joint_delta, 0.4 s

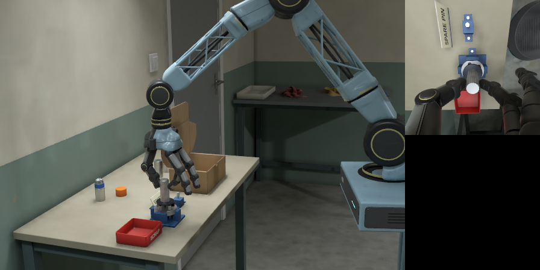R joints 14 32 20 101 -14 50 -151, 722 10 128, 0 0 -100, -96 29 0, 23, tips 0 -24 175, 30 96 176, 0 22 178, -30 96 176. Torso joints 468. Camera 410 1444 641, 13 -96 -24, -99 -12 -3

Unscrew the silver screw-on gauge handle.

R500500500502500499465507t500496500i500500500m500504500r500500500
